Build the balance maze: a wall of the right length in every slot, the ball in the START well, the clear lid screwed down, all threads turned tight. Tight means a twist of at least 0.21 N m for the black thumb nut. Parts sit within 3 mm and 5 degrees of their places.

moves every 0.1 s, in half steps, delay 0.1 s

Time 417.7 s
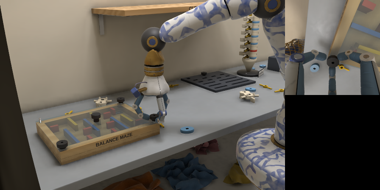C519 R507599474500600500444500583032t500475632i521511632m480511631e584510467

R500500500500384500500e502498514
R500500500500382500500
R500500500500382500500m499501501
R500500502500384500500
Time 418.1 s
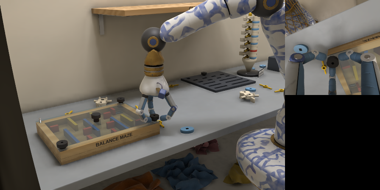C519 R507599474500600500400500508033t500475632i522512632m479512632e584510471

R500498500500384500500
R500498500500382500500
R500500500500382500500t500500501
R500500500500382500500e499498510
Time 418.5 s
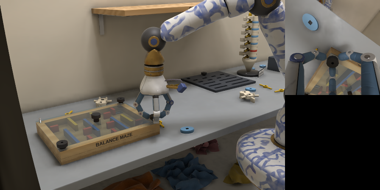C519 R507599474500600500432500427034t500475632i522512632m479512633e584509475

R500500500500382500500
R502500500500382500500
R500500502500384502500
R500498500500384502500t500503500i498499501m503499500
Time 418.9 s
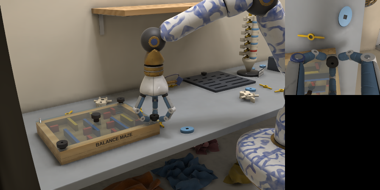C519 R507599474500600500514500401034t500475633i522512632m479512633e584509479

R500498500502382500500t500505500i496498501m504498500
R500500500502390500500t500501500i499500500m501500500
R500500500500432500500t500504498i494497497m506496497
Rt500508495i489494493m511493493
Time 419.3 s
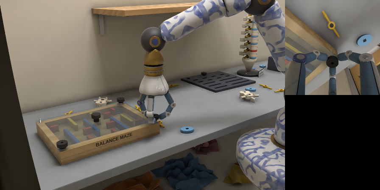C519 R507599474500600500578500438026t500478632i518510632m482511632e583509482

Rt500511494i487492491m514492491
Rt500507496i492495495m510495494
R502498500500508500500t500505497i494497496m507496495
R502498500500550500500t500504498i495497497m506497496e504498485
